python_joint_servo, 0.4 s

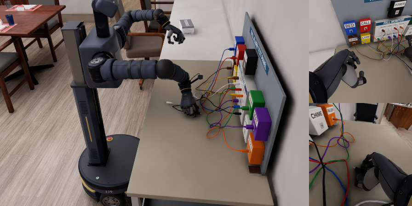R joints 99 13 -127 93 -106 95 17, 559 -177 -3, 48 -14 -86, -27 -96 0, 14, tips 17 27 106, 17 68 108, 6 44 74, -10 40 67, -21 40 59. L joints 105 88 -85 132 90 -59 62, 437 251 224, 4 -50 -87, -100 -7 0, 13, tips 17 -27 107, 17 -67 107, 6 -43 74, -10 -40 66, -21 -39 59. Torso joints 598. Base. Camera 457 -1423 941, -9 82 -57, 100 8 -4
right.servo_j([1.722, 0.234, -2.223, 1.628, -1.848, 1.664, 0.294])
right.gripper.move(0.014)
right.move_thumb(0.017, 0.027, 0.106)
right.move_index(0.017, 0.068, 0.108)
right.move_middle(0.006, 0.044, 0.074)
right.move_ring(-0.010, 0.040, 0.067)
right.move_little(-0.021, 0.040, 0.059)
left.servo_j([1.824, 1.534, -1.492, 2.304, 1.564, -1.036, 1.090])
left.gripper.move(0.013)
left.move_thumb(0.017, -0.027, 0.107)
left.move_index(0.017, -0.067, 0.107)
left.move_middle(0.006, -0.043, 0.074)
left.move_ring(-0.010, -0.040, 0.066)
left.move_little(-0.021, -0.039, 0.059)
torso.move(0.598)
base.move(0.000, 0.000, 0.000)

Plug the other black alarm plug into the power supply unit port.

right.gripper.move(0.007)
right.move_thumb(0.018, 0.031, 0.106)
right.move_index(0.018, 0.063, 0.108)
right.move_little(-0.021, 0.040, 0.060)
left.move_little(-0.021, -0.038, 0.059)
base.move(0.000, 0.000, 0.001)
